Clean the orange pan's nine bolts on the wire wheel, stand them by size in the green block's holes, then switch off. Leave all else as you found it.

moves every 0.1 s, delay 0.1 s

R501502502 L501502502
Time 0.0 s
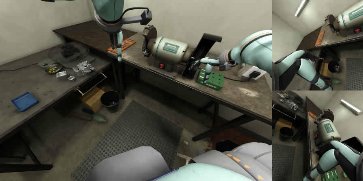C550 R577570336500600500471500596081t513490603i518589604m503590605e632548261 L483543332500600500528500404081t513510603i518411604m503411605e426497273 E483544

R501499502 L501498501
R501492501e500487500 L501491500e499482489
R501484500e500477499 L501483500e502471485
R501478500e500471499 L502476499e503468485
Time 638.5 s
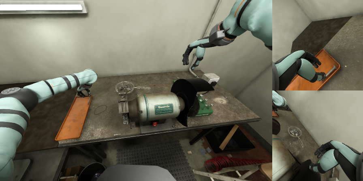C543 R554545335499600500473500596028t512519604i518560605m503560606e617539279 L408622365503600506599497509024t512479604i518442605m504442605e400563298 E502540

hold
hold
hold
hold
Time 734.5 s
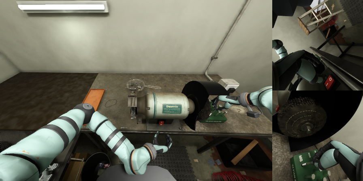C543 R611602327502600502452499588002t513531604i517540604m503550605e628582237 L534624299532525591409483537036t513485604i518437605m504437605e441585305 E502540

hold
hold
hold
hold
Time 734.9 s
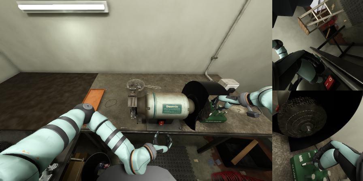C543 R611602327502600502452499588002t513531604i517540604m503550605e628582237 L534624299532525591409483537036t513485604i518437605m504437605e441585305 E502540

hold
hold
hold
hold
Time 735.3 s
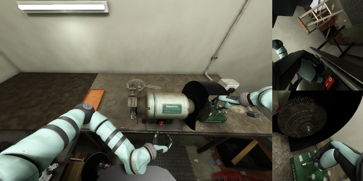C543 R611602327502600502452499588002t513531604i517540604m503550605e628582237 L534624299532525591409483537036t513485604i518437605m504437605e441585305 E502540

hold
Rt499506498
hold
hold
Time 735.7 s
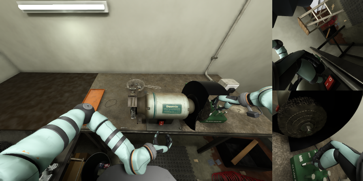C543 R611602327502600502452499588002t513531604i517540604m503550605e628582237 L534624299532525591409483537036t513485604i518437605m504437605e441585305 E502540

hold
hold
hold
hold
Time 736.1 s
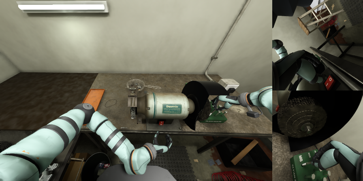C543 R611602327502600502452499588002t513530604i517540604m503549605e628582237 L534624299532525591409483537036t513485604i518437605m504437605e441585305 E502540

hold
hold
hold
hold
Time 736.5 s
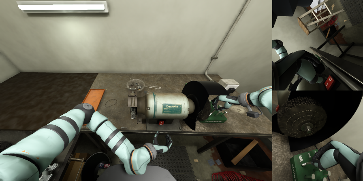C543 R611602327502600502452499588002t513530604i517540604m503549605e628582237 L534624299532525591409483537036t513485604i518437605m504437605e441585305 E502540

hold
hold
hold
hold
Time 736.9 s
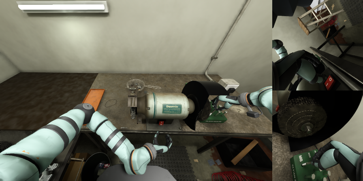C543 R611602327502600502452499588002t513530604i517540604m503549605e628582237 L534624299532525591409483537036t513485604i518437605m504437605e441585305 E502540

hold
hold
hold
hold
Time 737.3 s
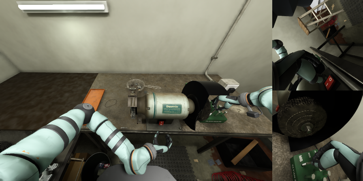C543 R611602327502600502452499588002t513530604i517540604m503549605e628582237 L534624299532525591409483537036t513485604i518437605m504437605e441585305 E502540

hold
hold
hold
hold
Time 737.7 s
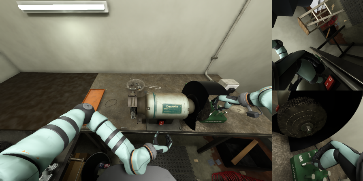C543 R611602327502600502452499588002t513530604i517540604m503549605e628582237 L534624299532525591409483537036t513485604i518437605m504437605e441585305 E502540

hold
hold
hold
hold
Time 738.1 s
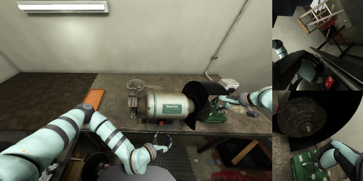C543 R611602327502600502452499588002t513530604i517540604m503549605e628582237 L534624299532525591409483537036t513485604i518437605m504437605e441585305 E502540

hold
hold
hold
hold
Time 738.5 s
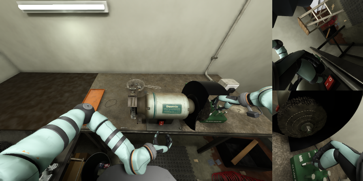C543 R611602327502600502452499588002t513530604i517540604m503549605e628582237 L534624299532525591409483537036t513485604i518437605m504437605e441585305 E502540

hold
hold
hold
hold
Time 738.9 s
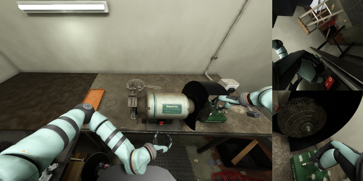C543 R611602327502600502452499588002t513530604i517540604m503549605e628582237 L534624299532525591409483537036t513485604i518437605m504437605e441585305 E502540

hold
hold
hold
hold
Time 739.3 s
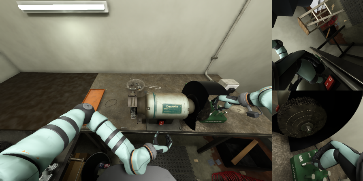C543 R611602327502600502452499588002t513530604i517540604m503549605e628582237 L534624299532525591409483537036t513485604i518437605m504437605e441585305 E502540

hold
hold
hold
hold
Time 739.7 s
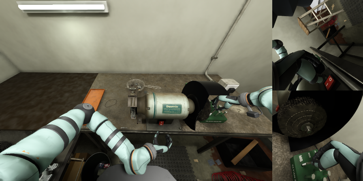C543 R611602327502600502452499588002t513530604i517540604m503549605e628582237 L534624299532525591409483537036t513485604i518437605m504437605e441585305 E502540

hold
hold
hold
hold
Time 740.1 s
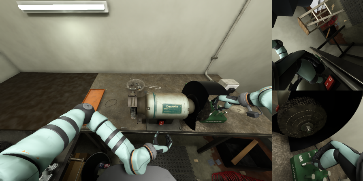C543 R611602327502600502452499588002t513530604i517540604m503549605e628582237 L534624299532525591409483537036t513485604i518437605m504437605e441585305 E502540

hold
hold
hold
hold
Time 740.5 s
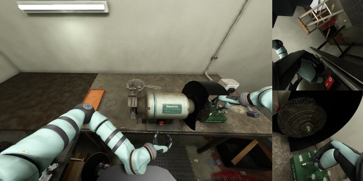C543 R611602327502600502452499588002t513530604i517540604m503549605e628582237 L534624299532525591409483537036t513485604i518437605m504437605e441585305 E502540

hold
hold
hold
hold
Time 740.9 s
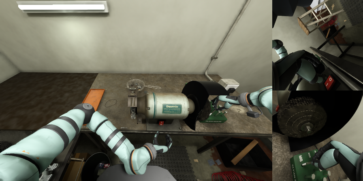C543 R611602327502600502452499588002t513530604i517540604m503549605e628582237 L534624299532525591409483537036t513485604i518437605m504437605e441585305 E502540

hold
R500503502
R501505504
R500505502
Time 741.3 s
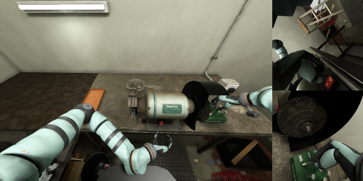C543 R611603327502600502452499588002t513530604i517540604m503549605e628582238 L534624299532525591409483537036t513485604i518437605m504437605e441585305 E502540

R499504500
R499503499
R499503499
R499503499
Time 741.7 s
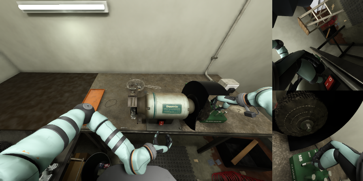C543 R612605328502600502452499588002t513530604i517540604m503549605e627583238 L534624299532525591409483537036t513485604i518437605m504437605e441585305 E502540

R499504499
R499505498
R499505498
R499503499
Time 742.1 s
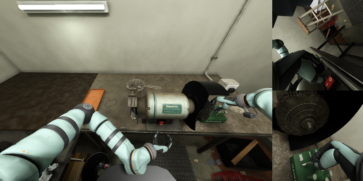C543 R612606328502600502452499588002t513530604i517540604m503549605e627584238 L534624299532525591409483537036t513485604i518437605m504437605e441585305 E502540

hold
R499501499
hold
hold
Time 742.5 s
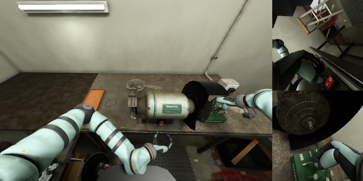C543 R612607328502600502452499588002t513530604i517540604m503549605e627585238 L534624299532525591409483537036t513485604i518437605m504437605e441585305 E502540

hold
hold
hold
hold
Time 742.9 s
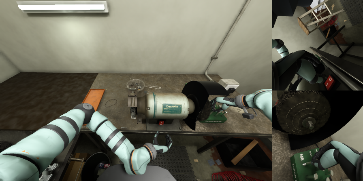C543 R612607328502600502452499588002t513530604i517540604m503549605e627585238 L534624299532525591409483537036t513485604i518437605m504437605e441585305 E502540

hold
hold
hold
hold
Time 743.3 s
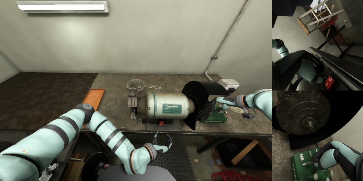C543 R612607328502600502452499588002t513530604i517540604m503549605e627585238 L534624299532525591409483537036t513485604i518437605m504437605e441585305 E502540

hold
hold
hold
hold
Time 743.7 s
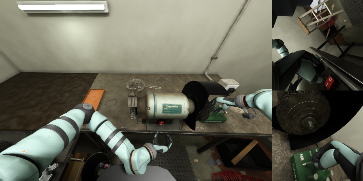C543 R612607328502600502452499588002t513530604i517540604m503549605e627585238 L534624299532525591409483537036t513485604i518437605m504437605e441585305 E502540

hold
hold
hold
hold
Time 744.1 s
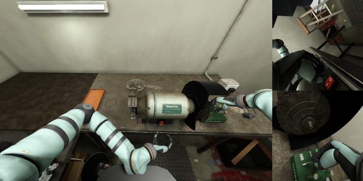C543 R612607328502600502452499588002t513530604i517540604m503549605e627585238 L534624299532525591409483537036t513485604i518437605m504437605e441585305 E502540

hold
hold
hold
hold
